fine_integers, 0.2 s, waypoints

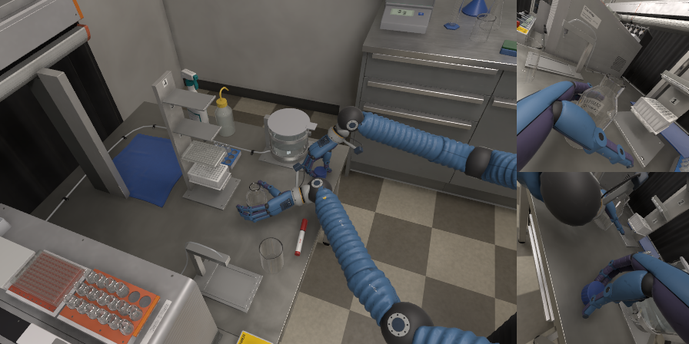R 858 -409 24, 0 0 -100, 82 57 0, 47, tips 14 5 144, 23 68 143, 6 68 143, -10 36 58. L 1042 -193 58, 95 -15 -26, -15 -99 0, 114, tips 15 24 140, 23 -106 142, 6 -106 142, -11 -107 137. Camera 644 476 1016, 32 -60 -74, -92 -39 -8
85785,-40936,2367,-14510,-27826,9,4729,1417,539,14393,2304,6751,14303,622,6785,14308,-961,3603,5754,104188,-19304,5776,24125,-1864,18507,11418,1540,2353,13998,2258,-10565,14190,635,-10566,14215,-1053,-10659,13736

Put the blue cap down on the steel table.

85760,-40927,2223,-14502,-27837,13,4947,1397,422,14387,2310,6999,14298,663,7075,14312,-914,3530,5789,104194,-19272,5765,24127,-1861,18509,11416,1526,2330,14002,2253,-10586,14186,642,-10586,14214,-1046,-10635,13751
